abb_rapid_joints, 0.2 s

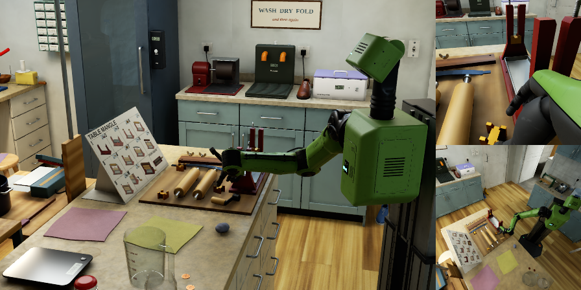R joints 3 49 102 -112 143, 395 -569 63, 36 -43 -83, -74 -67 2, 26, tips 14 18 124, 15 75 126, 7 44 74, -10 40 66. Torso joints 718. Base. Camera 675 1292 889, -13 -93 -34, -99 14 -1
MoveAbsJ [3.0,49.3,101.5,-112.5,143.0], vmax, fine, tool0;
g_MoveTo 26.1;
Set_thumb [14.5,18.1,124.3];
Set_index [15.1,74.9,125.6];
Set_middle [6.6,43.6,74.2];
Set_ring [-10.1,40.3,66.0];
Set_torso [717.9];
Set_base [0.0,0.0,0.0];

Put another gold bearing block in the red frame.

MoveAbsJ [4.0,48.5,99.0,-110.8,141.7], vmax, fine, tool0;
g_MoveTo 26.3;
Set_thumb [14.6,17.7,124.3];
Set_middle [6.6,43.7,73.6];
Set_ring [-10.1,40.4,65.8];
